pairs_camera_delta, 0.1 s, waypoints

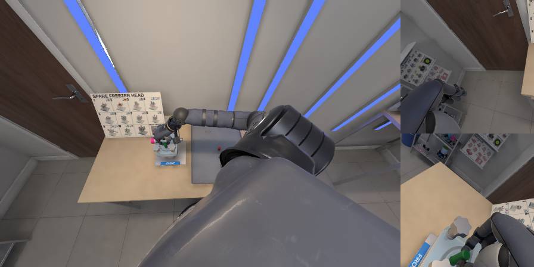R -187 53 701, -3 56 83, -100 2 -5, 2, tips 14 34 124, 16 57 125, 7 45 63, -10 43 56, -22 42 51. L -571 280 131, 0 55 83, 74 56 -37, 96, tips 15 12 123, 21 -106 124, 4 -106 125, -13 -107 122, -28 -104 102. Base. Head -48 56. Camera 800, 0 -55 -83

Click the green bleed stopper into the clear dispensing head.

R: position x=+1 y=+0 z=-1 rotation rx=+0.3 ry=+0.4 rz=-0.3 grip=-2 thumb thumb_x=+0 thumb_y=-1 thumb_z=+0 index index_x=+0 index_y=+1 index_z=+0 middle middle_x=+0 middle_y=+0 middle_z=+0 ring ring_x=+1 ring_y=-1 ring_z=+0 little little_x=+0 little_y=+0 little_z=+0 | L: position x=+0 y=+0 z=+0 | base forward=+0 left=+0 turn_left=+0.0 | head pan=+0.7 tilt=+0.2
